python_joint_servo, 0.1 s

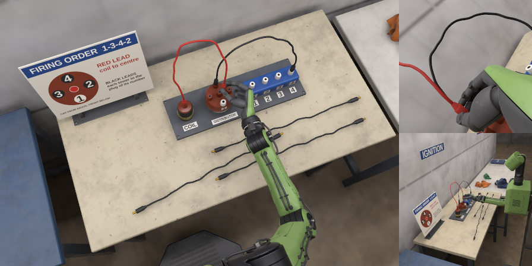R joints 3 31 91 -7 118, 620 -335 174, 83 56 -6, 56 -83 3, 10, tips 15 33 124, 22 59 125, 6 58 125, -10 44 55. Torso joints 820. Base. Camera 174 -56 1242, 29 -12 -95, -39 -92 0
arm.servo_j([0.053, 0.545, 1.592, -0.122, 2.056])
arm.gripper.move(0.010)
arm.move_thumb(0.015, 0.033, 0.124)
arm.move_index(0.022, 0.059, 0.125)
arm.move_middle(0.006, 0.058, 0.125)
arm.move_ring(-0.010, 0.044, 0.055)
torso.move(0.820)
base.move(0.000, 0.000, 0.000)

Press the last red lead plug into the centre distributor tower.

arm.servo_j([0.076, 0.514, 1.574, -0.134, 2.047])
arm.gripper.move(0.000)
arm.move_thumb(0.018, 0.057, 0.115)
arm.move_index(0.021, 0.046, 0.120)
arm.move_middle(0.005, 0.046, 0.120)
